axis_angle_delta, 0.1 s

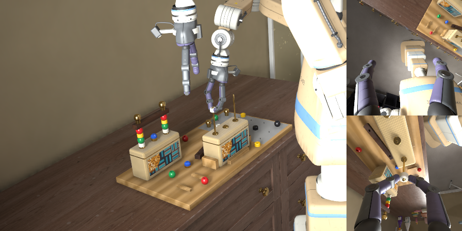R 386 -221 233, 20 16 -97, -63 78 0, 15, tips 0 -17 145, 0 15 145. L 375 165 474, 0 0 -100, 0 -100 0, 126, tips 0 75 146, 0 -74 147. Base. Camera 158 1274 858, 22 -89 -39, -97 -19 -12

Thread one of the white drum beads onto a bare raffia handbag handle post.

right position: 0.0 0.0 -4.0; gripper: 0.1; thumb: 0.0 1.4 -0.6; index: 0.0 -2.0 -0.9
left position: 0.0 0.0 0.0
base: 0.0 0.0 0.0
